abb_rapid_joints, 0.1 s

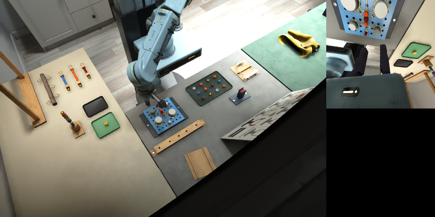R joints 0 35 -54 99 -128 -73 -69, 461 -293 123, 0 0 -100, 43 -90 0, 30. Torso joints 403. Camera 955 -460 900, -48 22 -85, 52 85 -7
MoveAbsJ [-0.5,34.8,-54.2,99.3,-128.2,-73.4,-69.0], vmax, fine, tool0;
g_MoveTo 30.5;
Set_torso [403.3];

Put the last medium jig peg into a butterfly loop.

MoveAbsJ [-0.7,33.9,-54.7,98.1,-128.6,-75.5,-67.2], vmax, fine, tool0;
